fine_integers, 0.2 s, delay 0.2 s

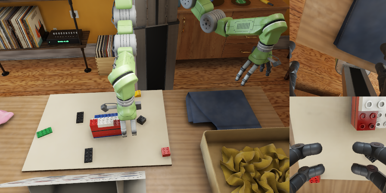R 548 -284 111, -1 0 -100, -99 12 1, 41, tips 18 -29 130, 18 28 130, -18 28 130, -18 -28 130. L 427 327 143, 0 0 -100, 20 -98 0, 126, tips 18 74 147, 18 -74 147, -18 -74 147, -18 74 147. Base. Camera 1099 -332 824, -69 15 -71, 23 97 -2
54796,-28371,11113,20856,-23411,-145,4083,1827,-2860,13014,1842,2823,13030,-1842,2802,13027,-1842,-2839,13011,42720,32689,14321,31220,3220,-27,12610,1842,7399,14658,1842,-7408,14653,-1842,-7408,14653,-1842,7407,14654,0,0,0

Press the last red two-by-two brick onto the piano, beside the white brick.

60697,-19489,7999,21071,-23312,-64,4043,1829,-2854,13015,1842,2824,13079,-1842,2826,13036,-1842,-2863,13020,42731,32691,14289,31206,3220,-39,12610,1842,7402,14656,1842,-7409,14653,-1842,-7409,14653,-1842,7410,14652,1,-1,-1
